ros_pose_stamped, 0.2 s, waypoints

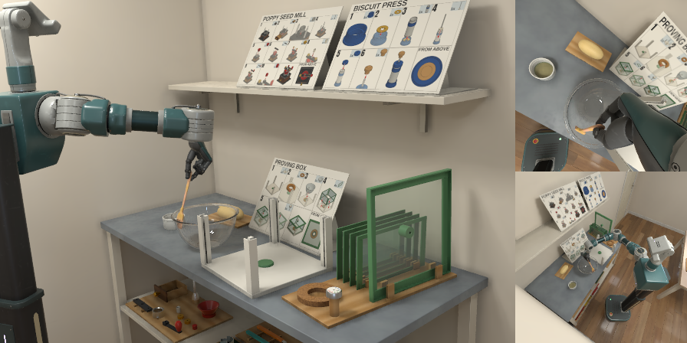R 511 -266 264, -44 30 -85, 72 -44 -53, 0, tips 16 38 124, 17 54 125, 7 45 63, -10 43 56, -22 41 51. Base. Camera -1130 -1194 710, 90 37 -23, 36 -93 -5
pose: {position: {x: 0.5107, y: -0.2662, z: 0.2639}, orientation: {x: -0.839, y: -0.469, z: 0.126, w: 0.248}}
gripper: {position: 0.0000}
thumb: {thumb_x: 0.0161, thumb_y: 0.0381, thumb_z: 0.1237}
index: {index_x: 0.0166, index_y: 0.0540, index_z: 0.1250}
middle: {middle_x: 0.0066, middle_y: 0.0449, middle_z: 0.0627}
ring: {ring_x: -0.0100, ring_y: 0.0431, ring_z: 0.0558}
little: {little_x: -0.0216, little_y: 0.0414, little_z: 0.0513}
base: {forward: 0.0000, left: 0.0000, turn_left: 0.000}

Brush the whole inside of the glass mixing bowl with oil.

pose: {position: {x: 0.5374, y: -0.2844, z: 0.2694}, orientation: {x: -0.840, y: -0.450, z: 0.133, w: 0.272}}
gripper: {position: 0.0004}
thumb: {thumb_x: 0.0181, thumb_y: 0.0496, thumb_z: 0.1196}
index: {index_x: 0.0183, index_y: 0.0432, index_z: 0.1210}
middle: {middle_x: 0.0065, middle_y: 0.0444, middle_z: 0.0631}
ring: {ring_x: -0.0103, ring_y: 0.0426, ring_z: 0.0560}
little: {little_x: -0.0209, little_y: 0.0405, little_z: 0.0520}
